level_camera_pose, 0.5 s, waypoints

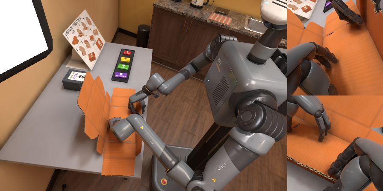R 47 769 586, 5 95 -30, -100 4 -4, 27, tips 17 9 124, 24 51 125, 6 53 125, -13 52 121. L -40 786 458, -2 100 0, 35 1 -94, 80, tips 17 3 123, 28 -94 125, 6 -94 124, -16 -91 121. Base. Camera 804, 9 73 68, 99 -12 0
R512692397505595470400504496027t500500500i500500500m500500500r500500500 L490696364498600500535501406080t500500500i500500500m500500500r500500500 B500500500

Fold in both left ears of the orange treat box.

R509693397506595470400505496000t503546487i498477488m500490494r500496499 L491700364499600500535501406080t500499501i500499500m500499500
